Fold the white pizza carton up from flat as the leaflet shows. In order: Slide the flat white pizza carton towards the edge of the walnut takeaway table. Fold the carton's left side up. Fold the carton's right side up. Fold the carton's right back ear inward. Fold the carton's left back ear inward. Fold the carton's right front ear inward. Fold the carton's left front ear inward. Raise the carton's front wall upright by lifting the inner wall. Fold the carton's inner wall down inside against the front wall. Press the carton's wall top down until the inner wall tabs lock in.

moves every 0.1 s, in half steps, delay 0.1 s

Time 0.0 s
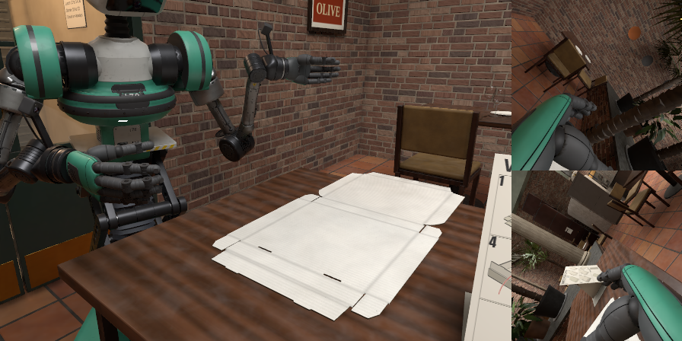C518 R458539392594492532533515407096t515488623i521606624m504606625r487607622l472604602e344569451 L556504510595495470469488406096t515512623i521394624m504394625r487393622l472396602e486570549

hold
Lt507496501i500497499m500499500
Lt537474501i501491496m500491499r500496499
Lt558443487i503475486m500478495r499487495l497496497
Lt550418467i505470479m500461483r497472485l494491493
Lt510412453i505472478m500465479r496469480l490484486
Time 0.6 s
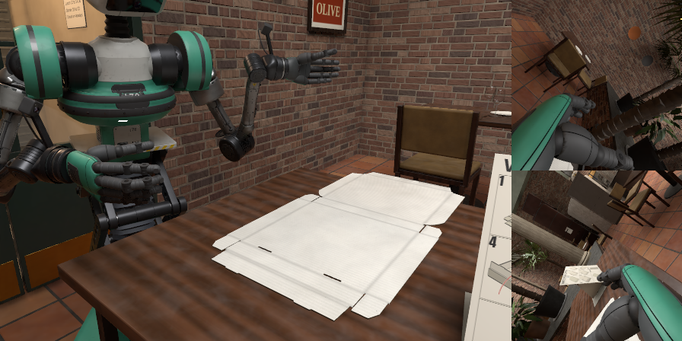C518 R458539392595492532533515407096t515488623i521606624m504606625r487607622l472604602e344569451 L556504510595495470469488406095t539499625i522389622m504388625r487391621l472396602e486570549

Lt485439464i503484485r496479484l491484485
Lt480469481m501491491r498489489l494489489
Lt487488493i500497496l497495494
Lt493495497l498497496
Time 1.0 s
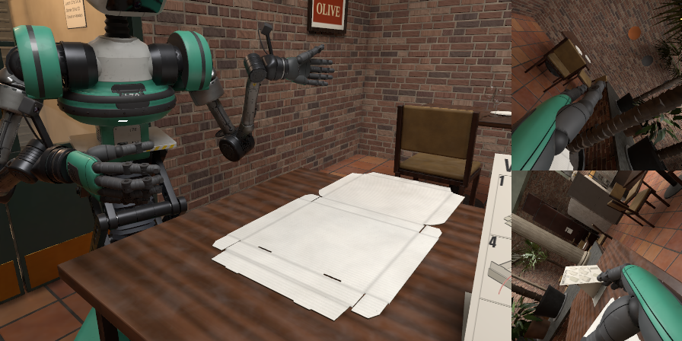C518 R458539392595492532533515407096t515488623i521606624m504606625r487607622l472604602e344569451 L556504510595495470469488406033t563401577i527358599m504349603r483358600l462380589e486570549

Rt507504501i500503499m500501500 Ll499497496
Rt537527501i501509496m500509499r500504499 Li500500499l499497497
Rt558557487i503525486m500522495r499513495l497504497
Rt550582467i505530479m500539482r497528485l494509493 Li500499499l500498498
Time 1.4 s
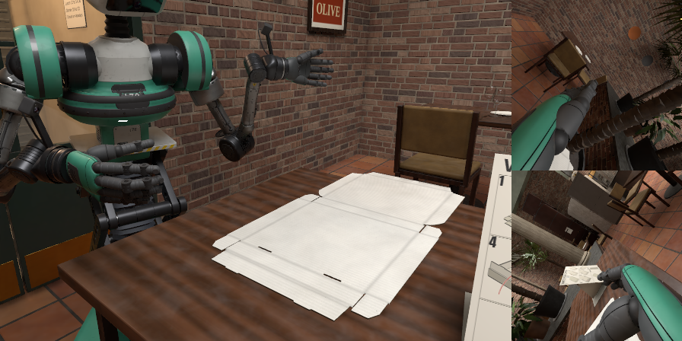C518 R458539392595492532533515407096t520490624i521607624m504607625r487607622l472604602e344569451 L556504510595495470469488406028t556396574i526359600m505347602r483355597l460378587e486570549

Rt510587453i505528478m500535479r496531480l490516486 Li500499499l500500499
Rt485561464i503516485r496521484l491516485 Li501496495l500501501
Rt480532481m501509492r498511489l494511489
Rt491511491i500503496l497505494 Ll500501501
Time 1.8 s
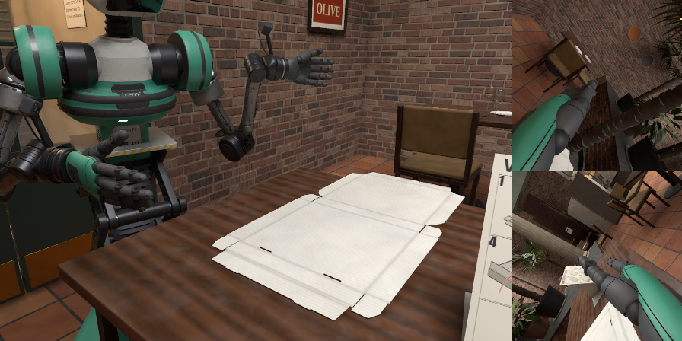C518 R458539392595492532533515407039t569591582i527641601m504650605r483640602l463617592e344569451 L556504510595495470469488406028t556396574i526360601m505347602r483355597l460378587e486570549

Rt493505497l498503496
Rt495503499l499503496 L500498500l500498497
Ri500500499l499503497 L504494498502500498500
L507488493505502493500
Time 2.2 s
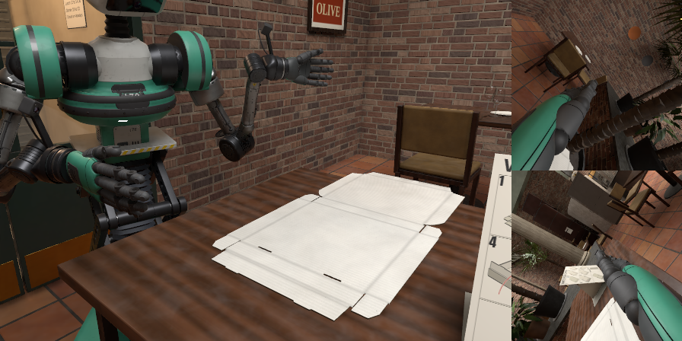C518 R458539392595492532533515407029t557603574i526641600m505653602r483645597l460621587e344569451 L556504510595495470469488406028t556396574i527359600m505347602r483355597l461380589e486570549

Ri500501499l500501498 L511482489511504487500e503498510
Rt501500500i500501499 L516474484514504480500e503498512
Ri501504495l500499500 L520466480518506476500e507494513
L521460474523508473500e512492517
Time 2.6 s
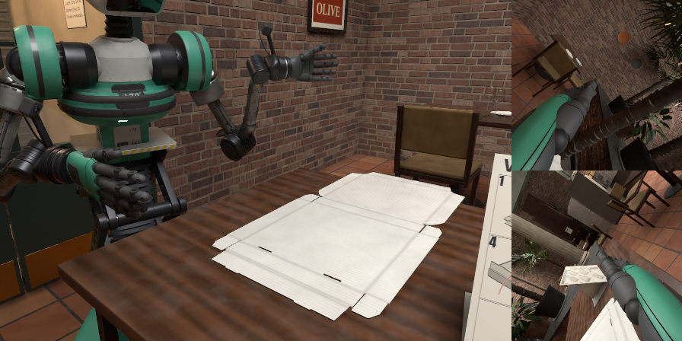C518 R458539392595492532533515407028t556604574i526640601m505653602r483645597l460623585e344570451 L558500508594490467467497406028t556396574i527359600m505347602r483355597l461380589e487570550

L520460464529512471500e512490521
Rt499500500 L521458456533514466500e514488523
L521460448536516464500e515486525
L518464438540518462500e517484526
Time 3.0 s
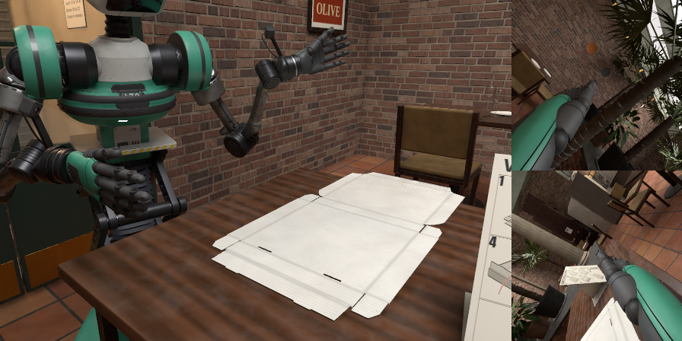C518 R458539392595492532533515407028t556604574i527641600m505653602r483645597l460622585e344569451 L563491500588478457462522410028t556396574i527359600m505347602r483355597l461380588e490568554

L515474428546520461500e519482526
L512486420550524463500e519482528
L509500415557526464500e519478530
L507516413560528463500e519476530
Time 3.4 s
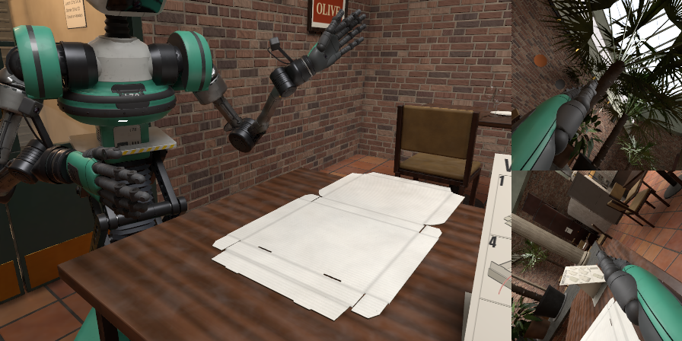C518 R458539392595492532533515407028t555604574i527641600m505653602r483645597l460622585e344570451 L566485485573474437461559430028t556396574i527359600m505347602r483355597l461379588e494564559

L505538413563530467500e519474530
L505560417566532473500l499498497e521474530
L506578427570532477500e521470528
L510596443572532480500
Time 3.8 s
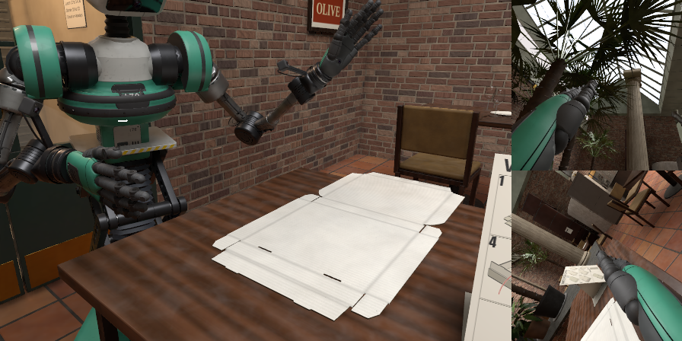C518 R458539392595492532533515407028t555604574i527641600m505653602r483645597l460622585e344569451 L566493466554492416468590471028t556396574i527359600m505347602r483355597l461379588e498559564

L510608459573532484500
L512620477571530490500
L514624497570528495500
L514624517570526499500e521462526
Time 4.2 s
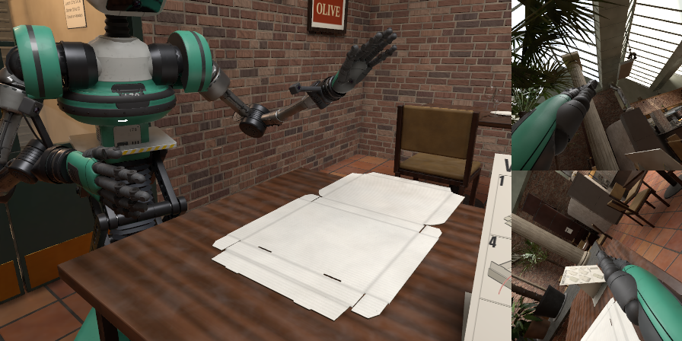C518 R458539392595492532533515407028t555604574i527641600m505653602r483645597l460622585e344569451 L568516456535532412479594526028t556396574i527359600m505347602r483355597l461380588e502553569

L514618535569524503500e520464522
L513610549565520505500e518466518
L512600559559518508500e516468516
L509588567555516510500e514470515
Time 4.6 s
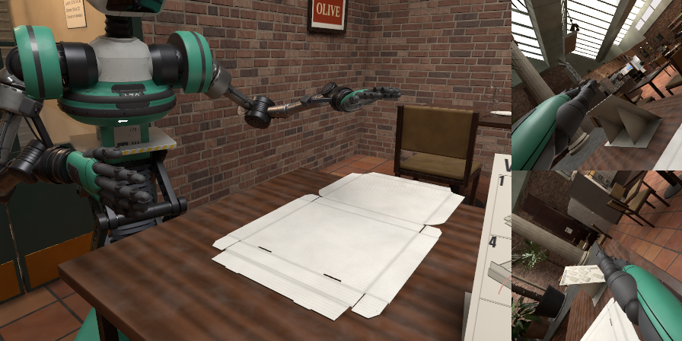C518 R458539392595492532533515407028t555604574i527641600m505653602r483645597l460622585e344570451 L570542463521571432487571570028t556396574i527359600m505347602r483355597l461380588e506546573

L508574572551514511500e513472511
L506560572545512511500e511474509
L503548566539508512500e511476507
L502538558535506510500e509480505
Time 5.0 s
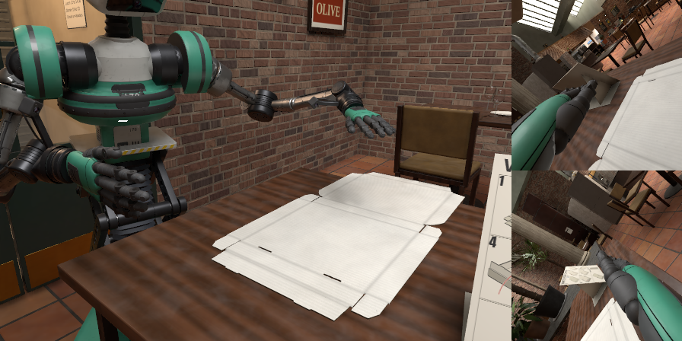C518 R458539392595492532533515407028t555604574i527641600m505653602r483645597l460622585e344569451 L571559478510591460491541591028t556396574i527359600m505347602r483355597l461380588e508541576

L501528550527506509500e508484503
L502518538521504506500e506486503
L501512526515502504500e504492504
L499504514
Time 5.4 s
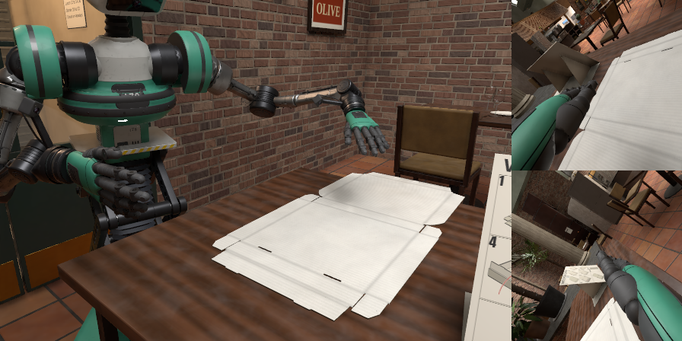C518 R458539392595492532533515407028t555604574i527641600m505653602r483645597l460622585e344569451 L572566489502598479493521598029t556396574i527359600m505347602r483355597l460379588e509538577

hold
hold
hold
R518514520489496509500 L498506496
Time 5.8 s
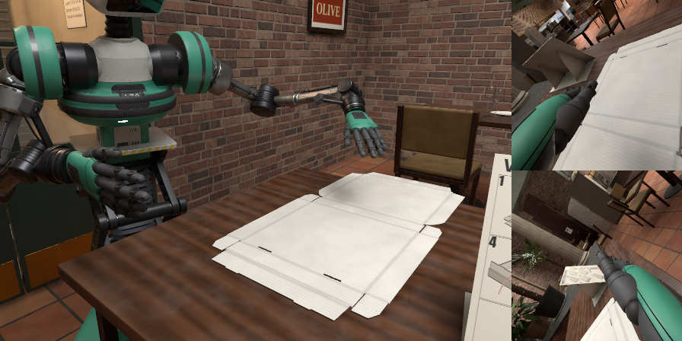C518 R458539392595492532533515407029t555604574i527641600m505653602r483645597l460622585e344570451 L571567491501598482493518598029t556396574i527359600m505347602r483355597l460379588e510537577

R536530538478490518500 L495514494
R545540548472488523500 L495520492
R545542548472488523500 L495522490
R545542550472488523500 L495522490
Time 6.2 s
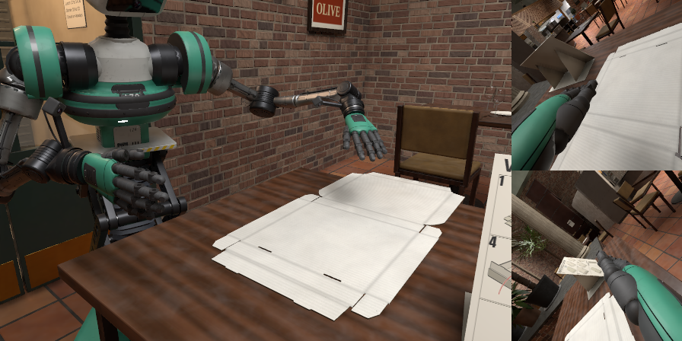C518 R464545399593506537537506407029t555604574i527641600m505653602r483645597l460622585e345569450 L571569490501598482493518598029t556396574i527359600m505347602r483355597l460379588e509538577

R545540548472488525500 L493524491
R545540546472488525500 L493526489l500501501
R545538546470488525500 L493528487500502500500l500498497
R543538544470488523500 L495528488
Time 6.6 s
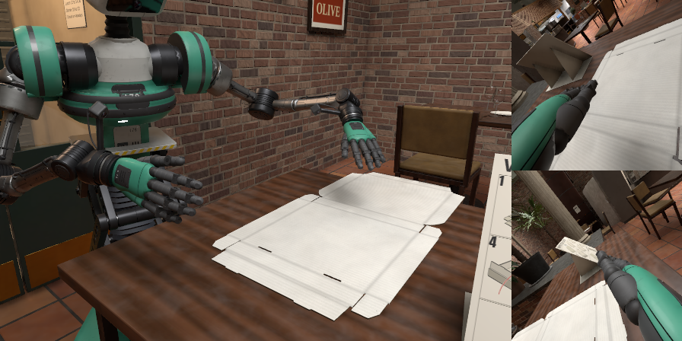C518 R473554409586529541544495411029t555604574i527641600m505653602r483645597l460622585e349569448 L569575488501598482493518598029t556396574i527359600m505347602r483355597l461380588e509540576

R543538544472488523500 L493528489
R543538542472488525500 L493528489
R543536542470488525500 L493528489
R540534540470488523500 L493528489
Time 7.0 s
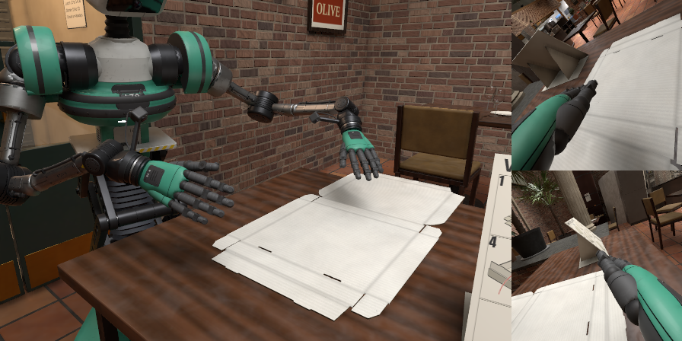C518 R482564418576552540554486417029t555604574i527641600m505653602r483645597l460622585e356569446 L568581486501598483494517598029t556396574i527359600m505347602r483355597l461379588e508543574

R541534542472488523500 L493528489
R542534540472488525500 L495528490
R542532540470488525500 L495526490
R540530538470488523500 L495524492
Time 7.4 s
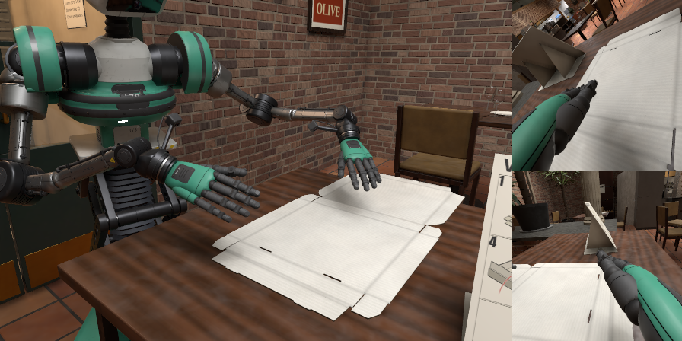C518 R490572426562571534564480426029t555604574i527641600m505653602r483645597l460622585e365568445 L567587484501598483494517598029t556396574i527359600m505347602r483355597l461379588e507545573

R540530538472488523500 L495522494
R540530538472488523500e550474479 L496520496
R542530538470488523500e552468474 L498518496i500500499
R540530534470488523500 L498518496
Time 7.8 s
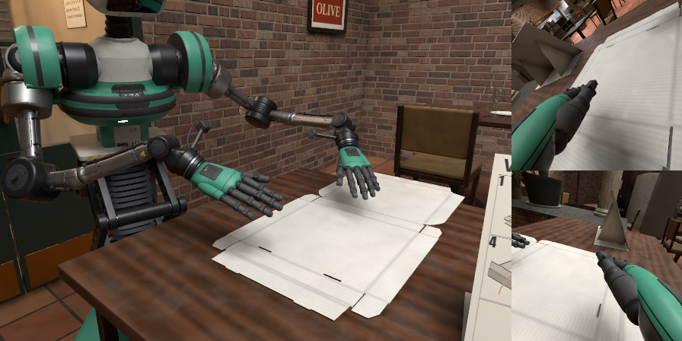C518 R498579433546586522574477436029t555604574i527641600m505653602r483645597l460622585e375565443 L566591482501598483494517598029t556396574i527359600m505347602r483355597l461379588e506547571

R540530534472488525500 L498518498
R540526534472488523500 L500514500i500499499
R542526536472488523500 L500514500i500496495
R542528538474490521500e566472511 L500512500
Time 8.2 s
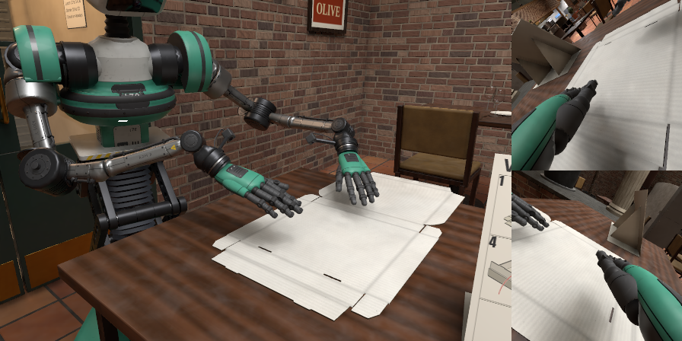C518 R506586440528596507583479448029t555604574i527641600m505653602r483645597l460622585e388560442 L566595482501598483494517598027t556396574i527361603m505347602r483355597l461379588e506548570

R542530536476490519500e563462503 L500512500i500496495
R535536530485494512500e548464501 L500510500l500501501
R527538523e532474503 L500510500l499498497
R513536513e516484496 L498508500
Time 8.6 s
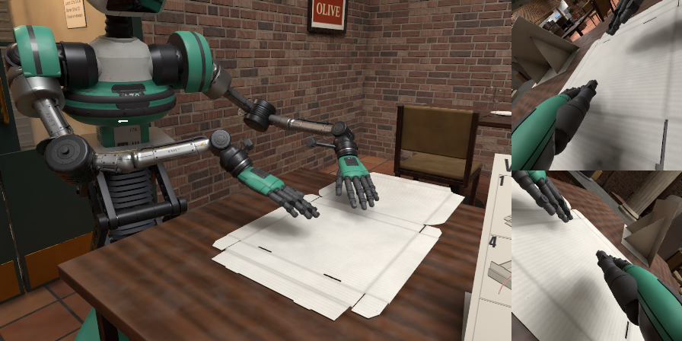C518 R514593446515599492589483457029t555604574i527641600m505653602r483645597l460622585e401553443 L566598482501598483494517598028t556396574i526359601m505347602r483355597l461380588e505549570

R504532504e507488491 L498506500
R500518500i500500499e501492492
R498506500
L500500500
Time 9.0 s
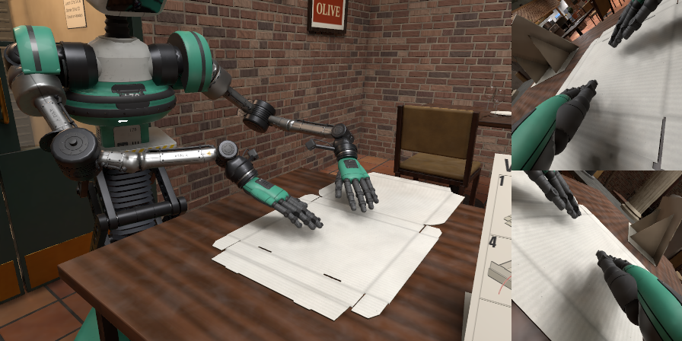C518 R515599448515599492589483457029t555604574i527641600m505653602r483645597l460622585e403551442 L566599482501598483494517598028t556396574i526359600m505347602r483355597l460379588e505550569

Ri500501499
R500502500i500504495 L500502500
R504520502e506496501 L506516497
R506536501i500504495e510490501 L512532495
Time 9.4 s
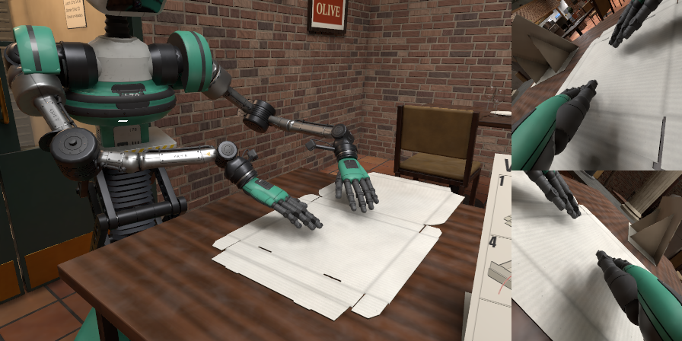C518 R515600448516599493588483457028t555604574i526640601m505653602r483645597l460622585e403551442 L566600482501598483494517598029t556396574i526359600m505347602r483355597l460379588e505550569

R504540502e512486499 L510540497
R500534500e508488495 L502534498
R494520501e499494492 L494518501
R484512500i501502497m500500499 L484512502m499501502
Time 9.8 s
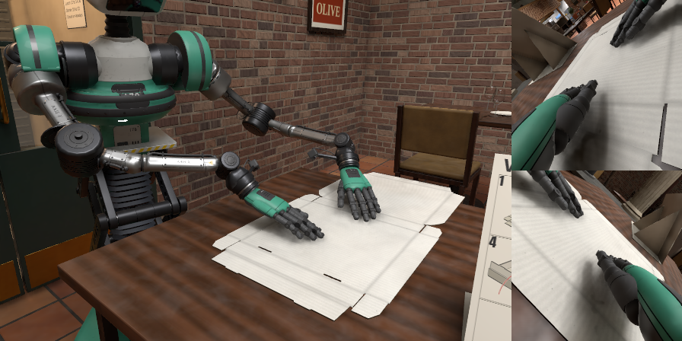C518 R516607448517598492588482457030t555604574i526643598m505655600r483645597l460622585e405548442 L567606481501598481494519598030t556396574i526357598m505345600r483355597l460379588e505552565

R474508501 L472510501i501499498
R460508500m499498502r500499501 L458508502i502499498
R444506502i500497503e450524481 L442506506m501502502l500501501
R432506503i500500498e441524478 L428506508i503500498m502503503r500501501l500498497
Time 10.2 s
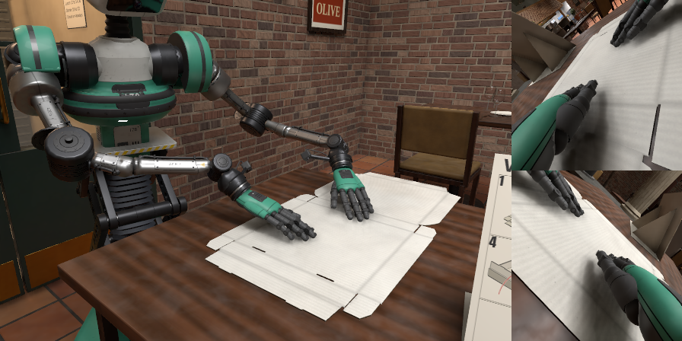C518 R510607449517598492588481457031t555604574i527644597m504656599r483645597l460622585e401550439 L562607481502598481493519598031t556396574i525356597m503344599r482355597l460379588e502553569

R420506504i500500498m500497503r500499502e433518473 L418506507i504500498m502502502
R412508505i501501497m500497504r499500501e428514469 L412506505i504500498m502504504
R406508506i501500497e422512470 L406506506i503500497m502504505r500501501
R404508504i501501496e421508474 L400506509i503499496m502505505
